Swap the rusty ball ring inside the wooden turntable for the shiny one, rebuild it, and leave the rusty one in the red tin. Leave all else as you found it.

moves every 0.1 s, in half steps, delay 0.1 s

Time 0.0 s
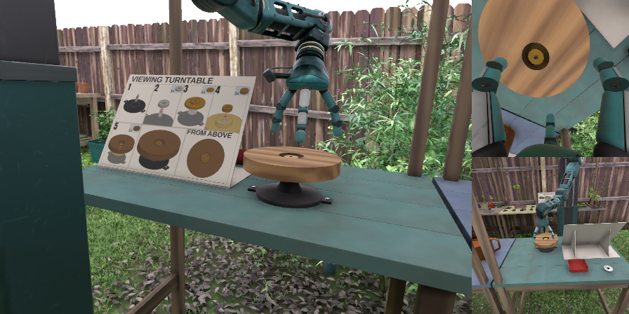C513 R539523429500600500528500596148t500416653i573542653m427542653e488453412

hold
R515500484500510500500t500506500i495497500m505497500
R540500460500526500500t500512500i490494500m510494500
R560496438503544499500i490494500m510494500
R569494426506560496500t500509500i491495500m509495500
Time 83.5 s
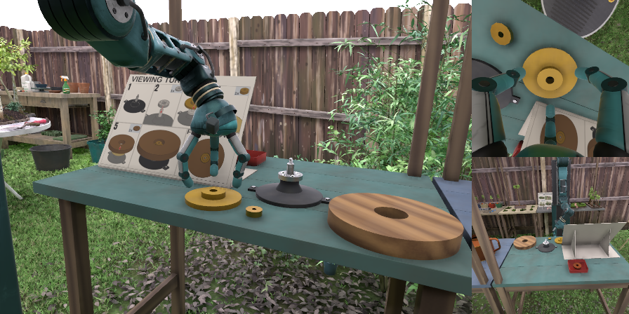C513 R489546409500600500412500547091t500446652i547527652m453527652e453475356

R499508497t500504500i497498500m503498500
R499518497t500509500i492495500m508495500
R500524500t500512500i489494500m511494500
R500524500t500512500i489494500m510494500
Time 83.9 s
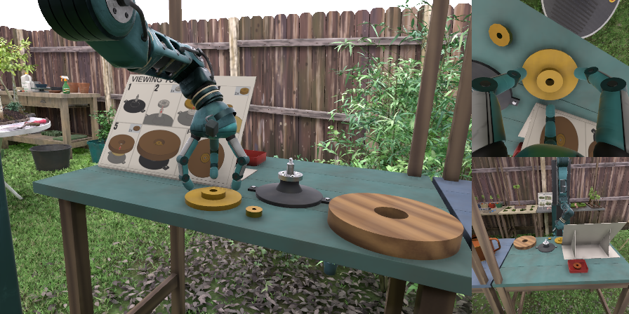C513 R489548409500600500412500547085t500449652i544526652m456525652e453475356

R500520500t500511500i490494500m510494500
R500514500t500511500i490494500m510494500
R500508500t500511500i490494500m510494500
R500502500t500511500i490494500m510494500
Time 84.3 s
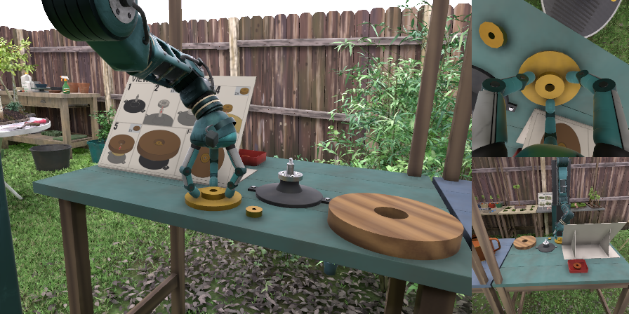C513 R489553409500600500412500547057t500464652i532518652m468518652e453475357

Rt500502500i499499500m501499500
R502496501t500508497i490494496m513493495
R510480502t500518492i478487488m525485487
R523460507t500525488i470483482m533481480
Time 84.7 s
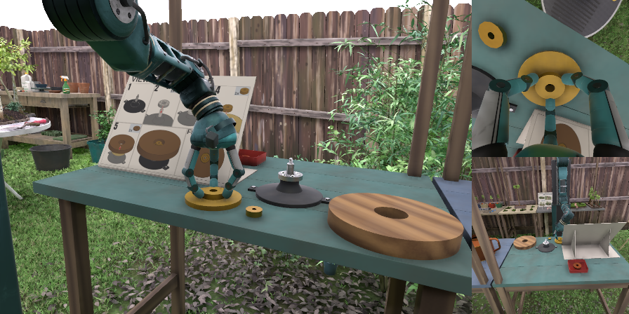C513 R489552409500600500412500547045t500469652i525515652m472516653e454475357

R544442514500498500500
R564432517
R576426520500498500500
R582426522500498500500i472484484
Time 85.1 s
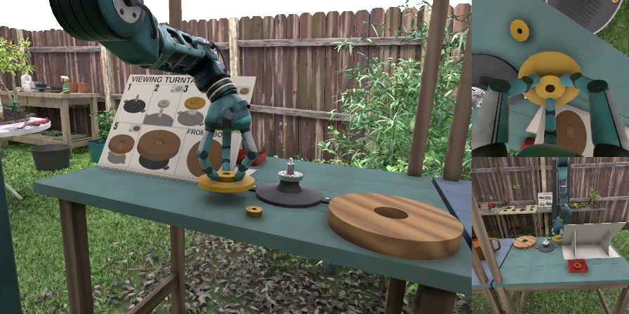C513 R497542411500600500411500546042t500471651i524514651m473516652e456475359

R583440523
R584456521
R584474521500498500500
R578488521
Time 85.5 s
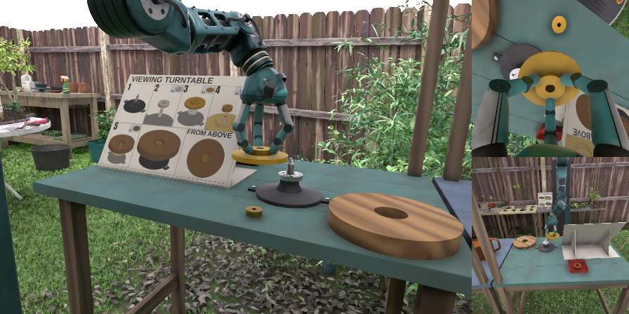C513 R515530415499600500411499546042t500471651i524514651m473516652e464472368

R566496518501498498500
R549498513
R526500506
R508498501
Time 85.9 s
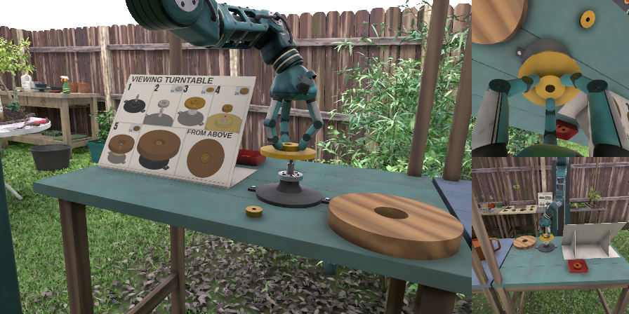C513 R530529419499600500410499544042t500471651i524514651m473516652e473468375

Rt500522490i472485484
hold
R498498499i472485484
Ri472485484
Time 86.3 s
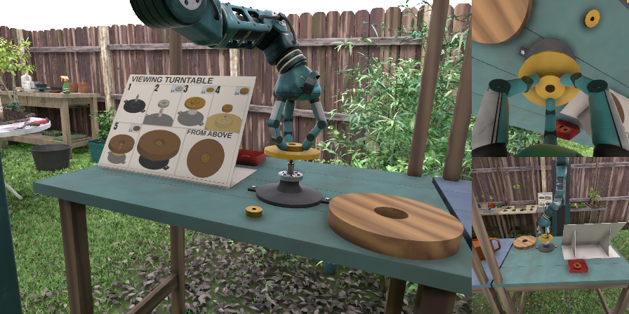C513 R531529419500600500410500544042t500471651i524514651m473516652e473468376

R500504500i472486484
R500516500i472486484
R498522499i472486484
R498522499i472486484
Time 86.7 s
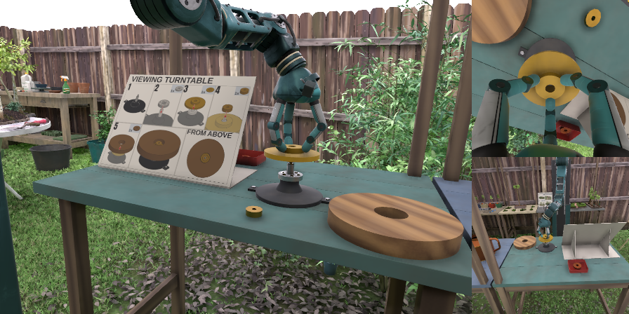C513 R531531419500600500410500544042t500471651i524514651m473516652e473468376

R500522500i472486484
R500524500i472486484m533481480
R500524500i472486484
R500520500i472486484
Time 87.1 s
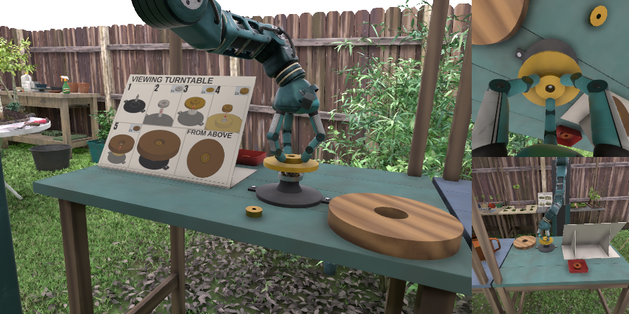C513 R531537419500600500410500544042t500471651i524514651m473516652e474467376

R500512500i472486484
Ri472486484
R500500500i472486484
Ri472486485
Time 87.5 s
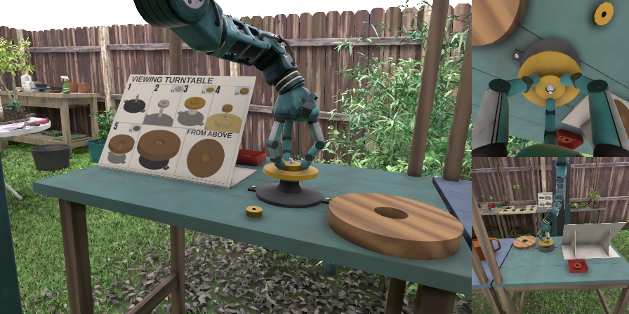C513 R531539419500600500410500544042t500471651i524514651m473516652e474467377

Ri472486485
R500500500t500512496i485493494m518490493
Rt500501500i499500500m501500500
R500498500498500499500t500499500i501500500m499500500
R500496500t500499500i501501500m499501500
R500486500t500498500i501501500m499501500
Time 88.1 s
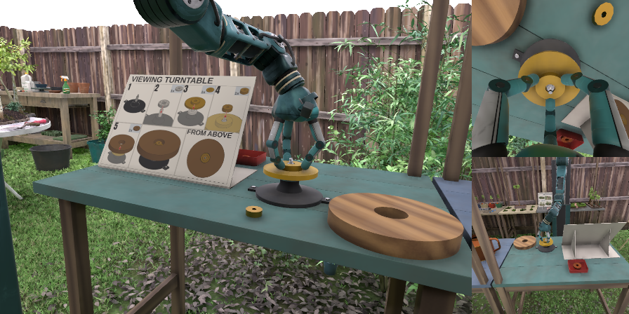C513 R531539419500600500410500544046t500469652i526515652m471517653e474467377

R498464499t500498500i502501500m499501500
R493458491t500491500i509505500m493504500
R484468476t500487501i513507501m490506500
R470486458
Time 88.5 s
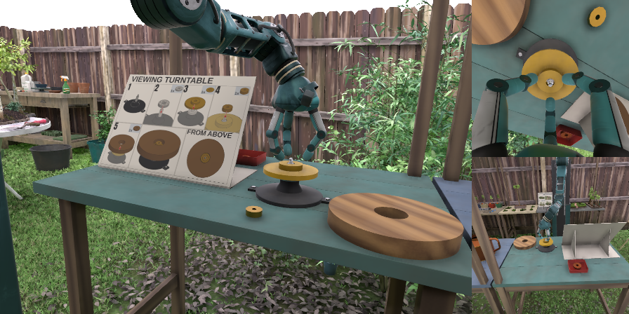C513 R530533418500600500410501544056t500464652i530518652m467519653e472469374

R458496440
R450510428t500497500i503502500
R447524422
R448540425
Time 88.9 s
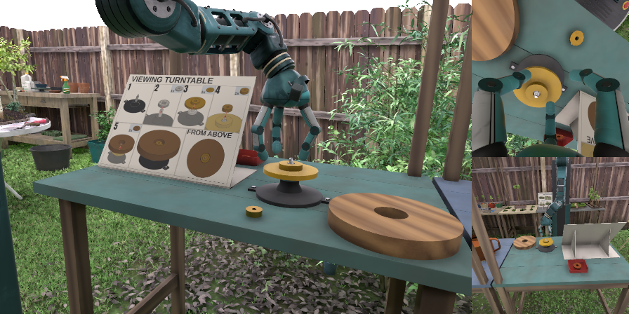C513 R520533405500600500410500544074t500454653i539523653m461523653e461474360

R452554433
R460560445
R472556458
R483538474
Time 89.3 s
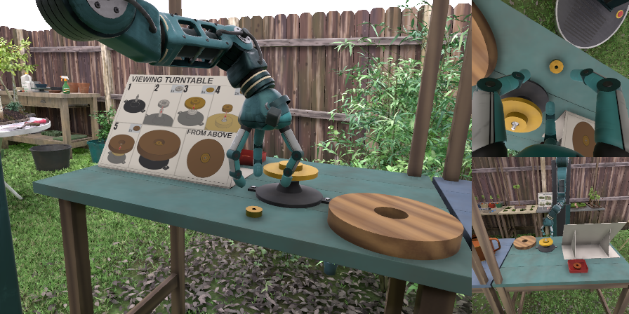C513 R511544392500600500410500544075t500454653i540523653m460523653e452476349

R492518488
hold
hold
hold
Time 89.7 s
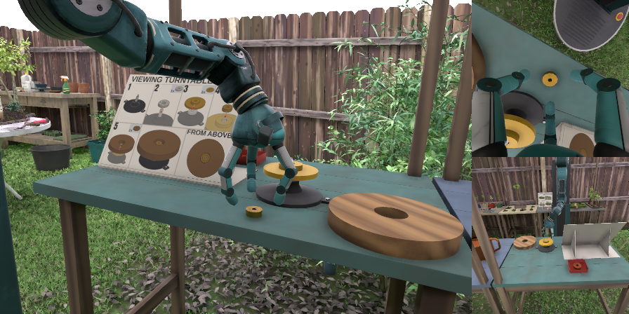C513 R509548389500600500410500544075t500454653i540523653m460523653e451476348

R499510502t500506500i495497500m505497500
R499522502502500501500t500511500i490494500m510494500
R500528500t500512500i490494500m510494500
R500530500t500512500i489494500m511494500
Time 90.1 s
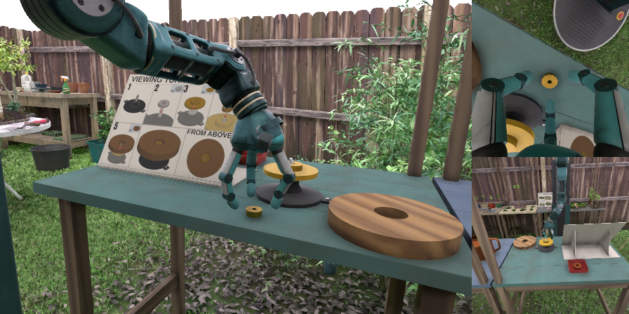C513 R509551390500600500410500544062t500461653i534520653m466520653e452476349

R500524500t500512500i489494500m511494500
R500518500t500512500i489494500m511494500
Rt500513500i489494500m511494500
Rt500512500i489494500m511494500
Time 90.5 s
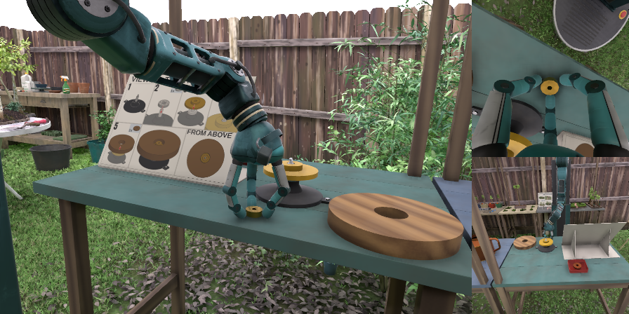C513 R509555390500600500410500544033t500476653i522513653m478513653e453476350

R500500500t500505498i493496497m507496497
R500498500t500509494i486492491m514492491
R503480508500494500500t500516490i478488485m522488485
R512456518500486500500t500517490i478487485m523487485
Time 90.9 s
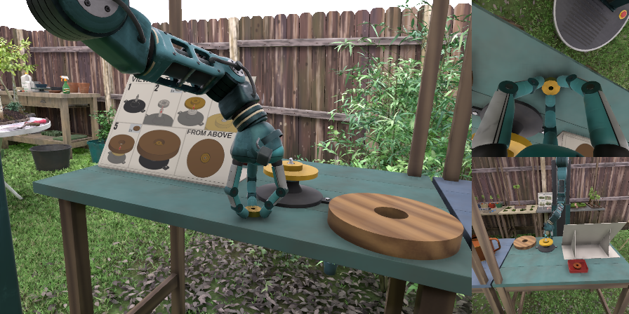C513 R509555390500600500410500544025t500480652i519511652m482510652e453476350

R522442531500476500500i477487486
R529438540500468500500t500517491i476486485m523487486
R531440545500464500500t500519490i473485482m526485483
R532446548500464500500
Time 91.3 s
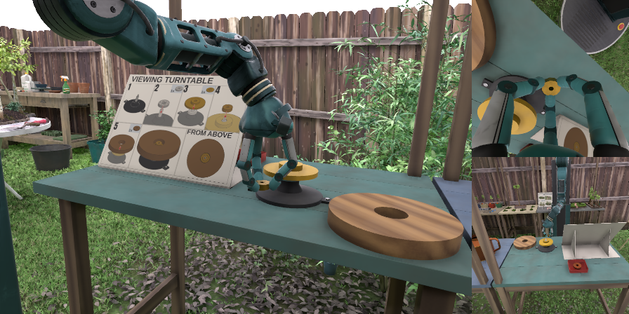C513 R515541398500600500403500523024t500481651i518511652m482510652e455476352

R532454548500464500500
R532464548500464500500
R534470548500462500500
R533472546500462500500
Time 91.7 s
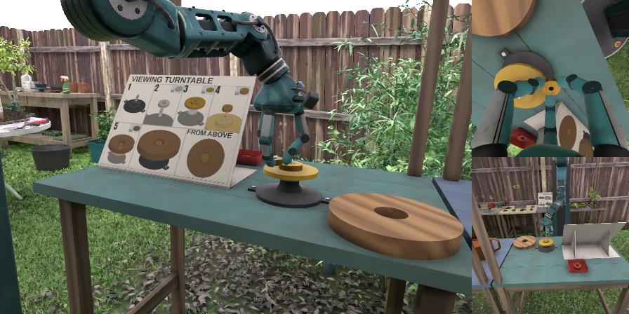C513 R521534407500600500400500499024t500481651i518511652m483510651e459475357

R533472546500464500500
R531474545503464499500
R527478539503468499500
R520482530500476500500
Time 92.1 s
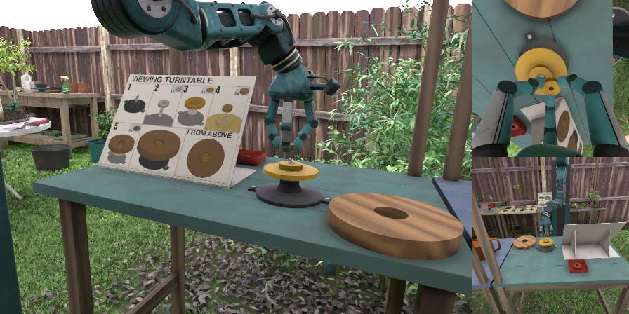C513 R528528416500600500404500472024t500481651i518511652m483510651e465473363

R512488518500488500500
hold
hold
hold
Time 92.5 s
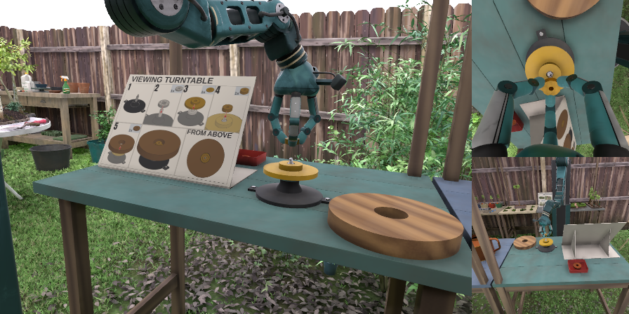C513 R531526419500600500406500465024t500481651i518511652m483510651e468472366

R500514500
R502528501
R503532503
R503526503m526486483
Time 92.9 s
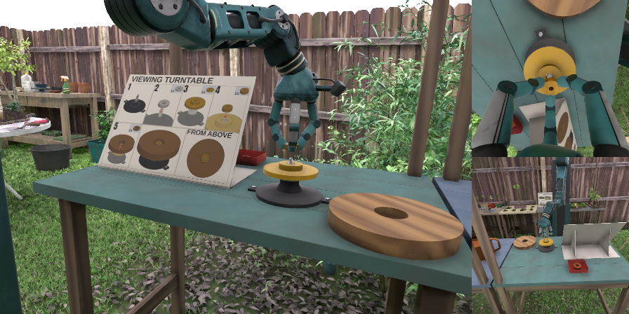C513 R531531419500600500406500465024t500481651i518511652m483510651e469472366

R500520500
R500514500m526486483
R499512497m526487483
R500510500m526487483
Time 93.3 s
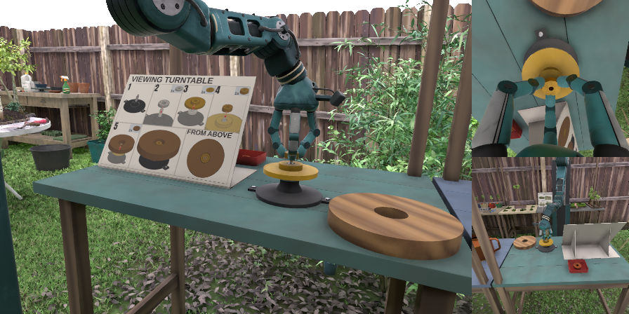C513 R531534420500600500406500465024t500481651i518511652m483510651e469472366

Rm526487483
R500502500500498500500m526487483
Rm526487483
Rm526487483
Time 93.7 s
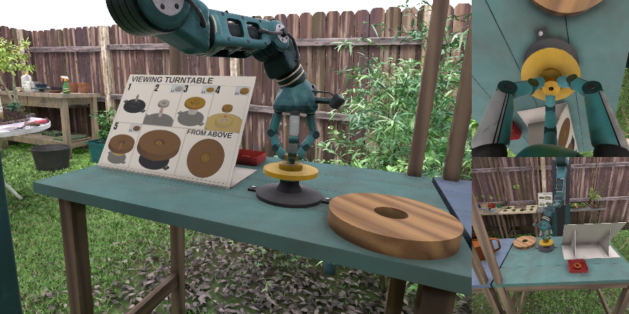C513 R531535420500600500407500464024t500481651i518511651m483510651e469472366

R501500498500504500500t500520489i472484480m528486481
R500498500500524500500t500521488i470483479m529485480
R500496500499548502500m529485480
R500496500500578504500m529485480
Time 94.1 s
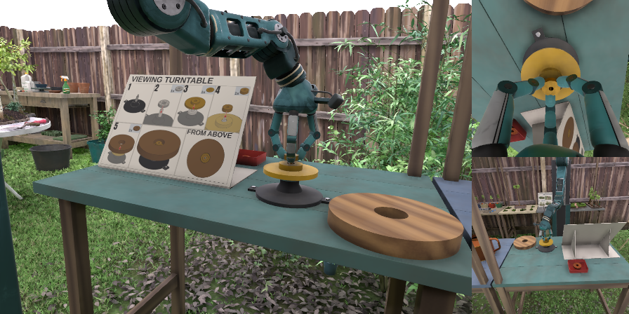C513 R531535420500600500403500475024t500481651i518510651m483510651e469471367

R501496498500600504500m529485480
R501496498500610504500m529485480
R501496498501612503500m529485480
R501496498501612503500m530485480
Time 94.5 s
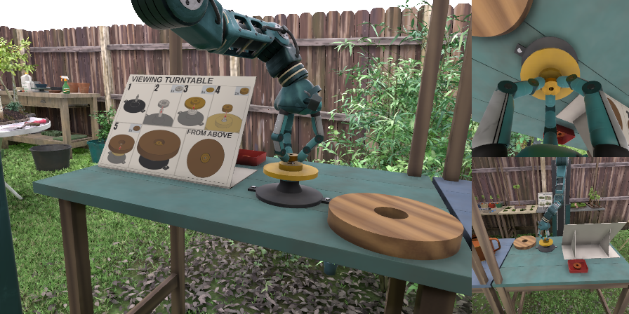C513 R531535419497600502411496546023t500481651i518510651m483510651e474468375

R500496496501612503500m530485480
R500496496499612502500m530485480
R499496497499612502500m530485479
R500496496500612500500i470483478m530485479
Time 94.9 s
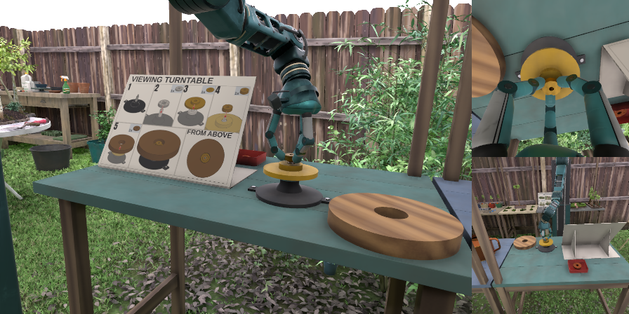C513 R531535419499600505473495596023t500481651i518511651m483510651e483460385

R498496495500612500500m530485479
R497496497500612500500t500520489m530485479
R497496497501612503500m530485479
R497496497501612503500m530486479
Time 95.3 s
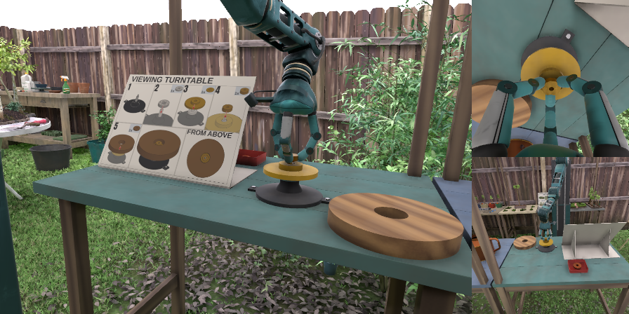C513 R531535419503600504552495585023t500481651i518511651m483510651e493451390

R497496497502612501500m530486479
R497496497502612501500m530486479
R497496497502612501500m530486479
R496496498502614501500m530486480
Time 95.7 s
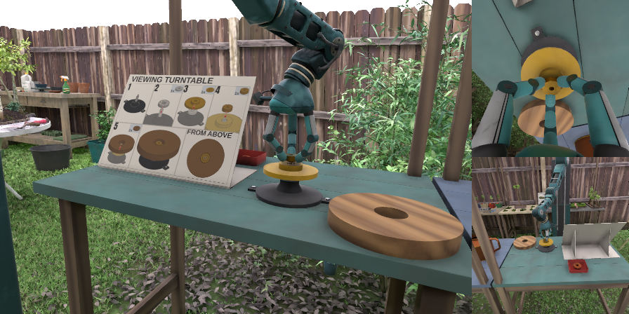C513 R530536419504600500599496510023t500481651i519511651m483510651e496453383

R496496498503612499500m530486480
R496496498503612499500i469482478m530486480
R496496498503614499500m530486480
R496496498501614498500m530487480
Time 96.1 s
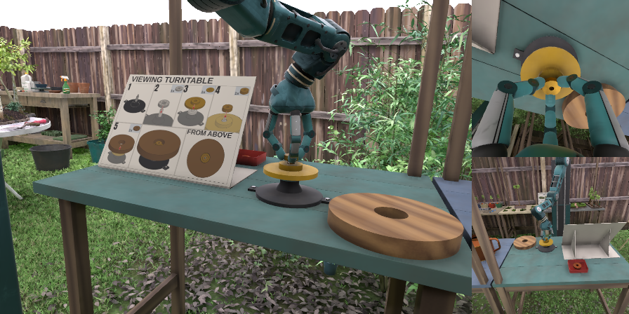C513 R530536419503600497581495442023t500481651i519511652m483510651e490460375

R496496498501614498500m530487480
R498496499503612499500m530487480
R498496499503606499500m530487480
R498496499503568499500m530487480
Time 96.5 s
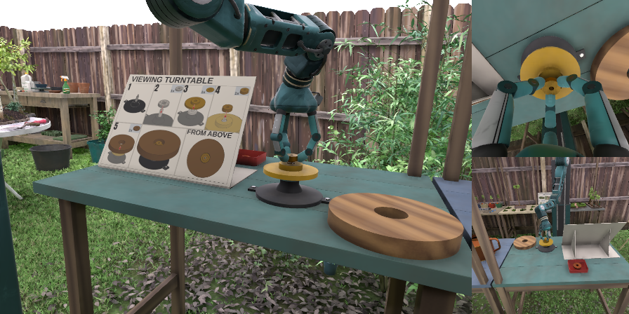C513 R530536420499600495504495400023t500481651i519511651m483510651e478469367

Rm530487480
Rm530487480
R496494498m530487480
Rm530487480
Ri469482477m530487480
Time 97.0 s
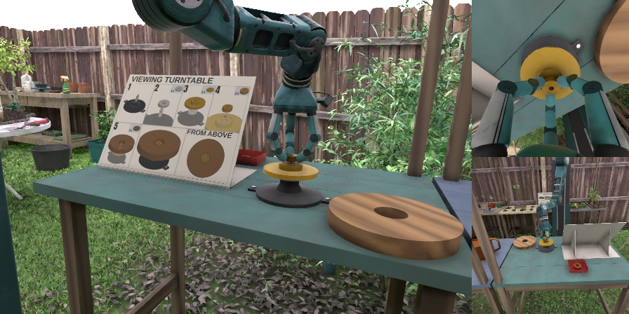C513 R530536420499600496493496400023t500481651i519511651m483510651e476470366

R496496498t501515492i475486484m523490486
R499496497501498498500t500505498i491495496m509496496
R500496496499496497500t500499500i501500500m499500500
R502496496499492497500t500499500
R502496496501484498500t500499500i501501500m499501500
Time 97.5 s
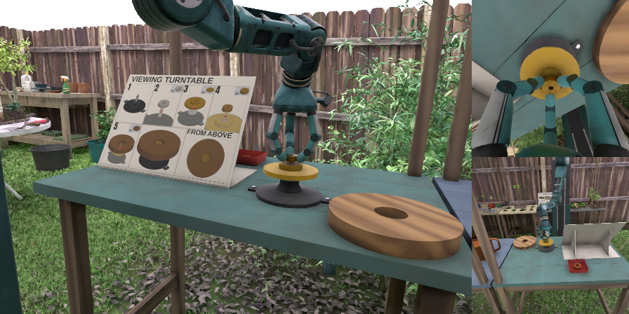C513 R530535420499600496495496400027t500479651i520511652m482511652e476470366

R501498498501468498500t500499500i501501500m498501500
R501500498500448500500t500495500i505503500m494503500
R503500499500420500500t500493500m493504500
R502500501500394500500t500492500
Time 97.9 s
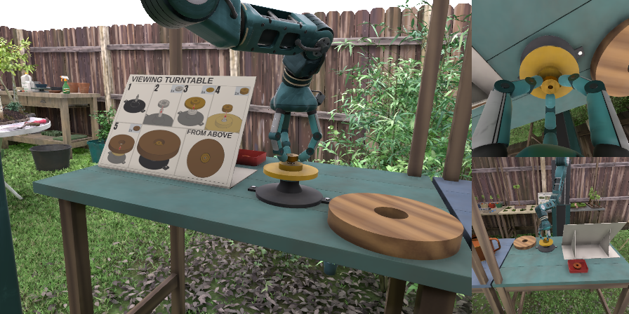C513 R530535419501600496524496403034t500475652i523513652m478512652e479468367

R501498503500382500500t500496501
R499498502500380500500
R500500500500380500500
R500500500499380502500i501500500
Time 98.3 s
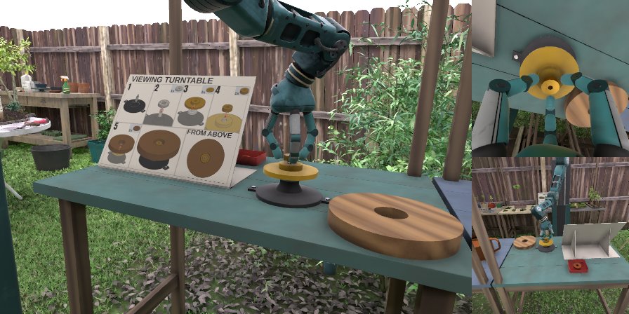C513 R531535419505600499589495455043t500469652i525515652m474515652e490461374

R498498499497380501500
R500498500498380499500
R500500500500380500500
R499498502500380500500
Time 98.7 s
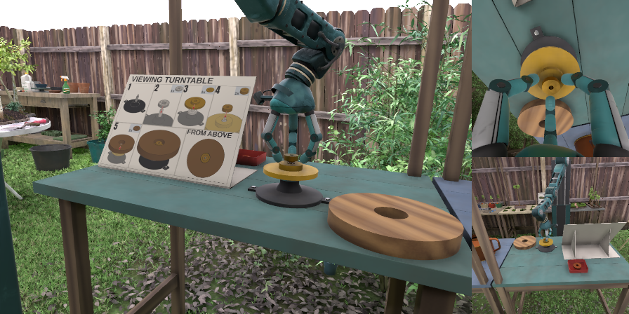C513 R531535419504600502591495540044t500470652i526515652m474515652e498451385

R499498502498380499500
R500500500499380497500
R500500500499380497500
R498500499499380497500
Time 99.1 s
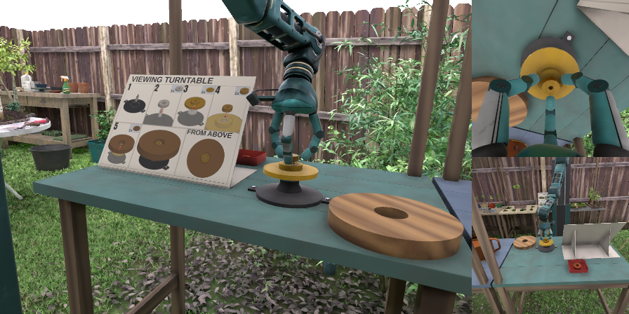C513 R531535419500600505516495599044t500470652i526515652m474515652e491453389

R499500502501380498500
R500502500501380498500
R500502500501380498500
R500500500501380498500
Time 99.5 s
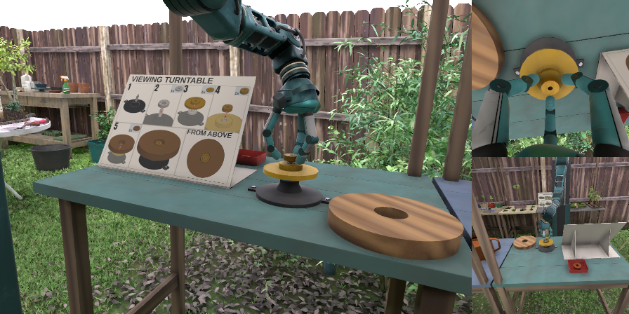C513 R531535419496600503434495575044t500470652i526515652m474515652e479463381

R499500502501380498500
R500500500501380498500
R500500500503384499500
R500500500503392499500
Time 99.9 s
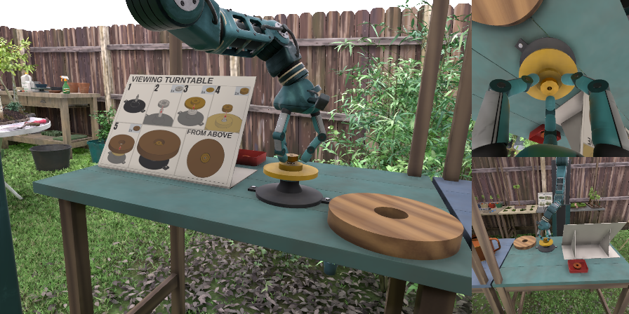C513 R531535419495600500400495509044t500470652i526515652m474515652e473469373

R500500500503426499500
R502500501503468499500
hold
hold
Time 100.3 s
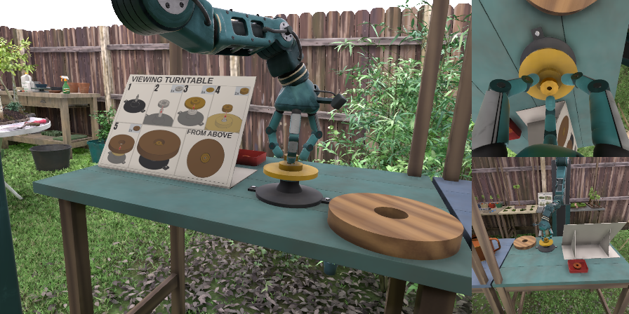C513 R531535419496600499406496465044t500470652i526515652m474515652e470471367

R500500500500504500500t500502500i499500500
R500500500500506500500t500507500i494497500m505497500
R500500500500508500500t500512500i490494500m509495500
R500500500500514500500t500512500i490494500m509495500
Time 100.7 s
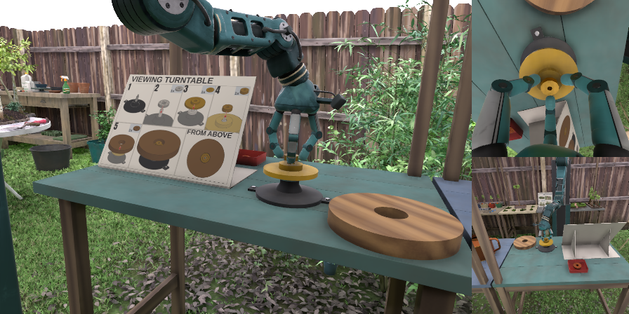C513 R531535419496600499405496469034t500476653i522513652m477513652e470471367

R500500500500532500500i490494500m510494500
R497500501500552500500t500505497i495497497m505497497
R497502501499578502500t500514492i483490489m517490490
R498502499499598502500t500524485i472484479m527484480
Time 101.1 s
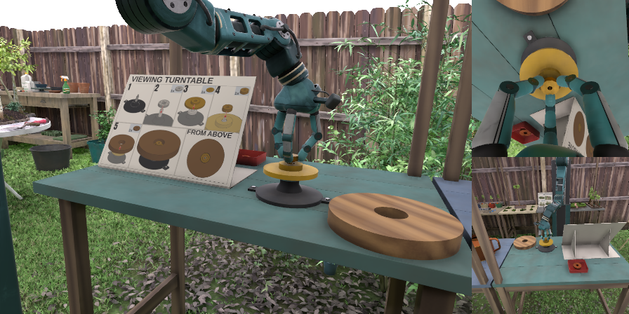C513 R531535419496600500400496496026t500478653i518510653m481511653e471470369

R500500500500608500500t500526485i471483478m529483479
R500498500498610499500i472484480
R500498500498610499500
R500498500499610502500
